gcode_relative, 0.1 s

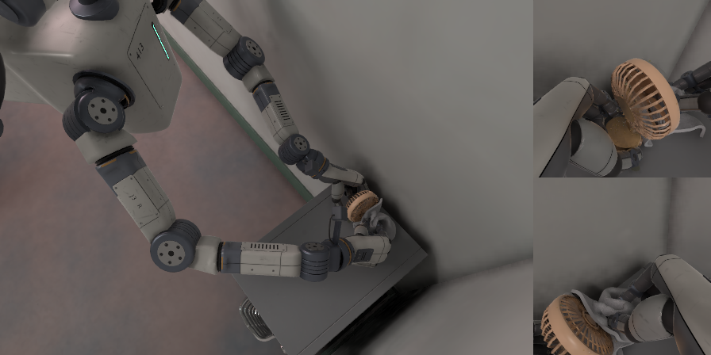R 601 -233 55, 15 69 -71, 98 -22 0, 0, tips 15 36 125, 16 54 126, 6 45 63, -10 43 56, -22 42 51. L 567 -192 15, 34 -69 -63, -92 -39 -7, 21, tips 17 -22 124, 15 -71 125, 6 -45 63, -10 -43 56, -22 -41 51. Camera 440 -467 855, -12 38 -92, 99 13 -7

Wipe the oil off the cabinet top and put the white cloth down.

T1 G91 G1 X-4.1 Y-3.4 Z2.6
T2 G91 G1 X0.0 Y0.0 Z0.0 A0.0 B0.0 C0.0 S6.4
